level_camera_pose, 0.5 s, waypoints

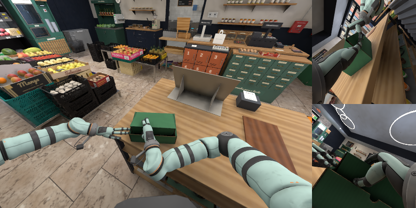R -61 451 318, -31 63 72, 3 -75 67, 45, tips 15 11 104, 18 68 105, 4 70 105. L -208 527 299, 41 91 7, -90 42 -14, 27, tips 47 -87 63, 22 -121 82, 3 -131 82. Base. Camera 1418, 0 67 74, 100 -1 0
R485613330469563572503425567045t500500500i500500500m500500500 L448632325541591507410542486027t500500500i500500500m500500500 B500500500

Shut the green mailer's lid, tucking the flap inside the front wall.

R485612329470579554505445583029t500505500i500496500m500496500 L448633325538592506409539485010t500500501i500504505m499509510
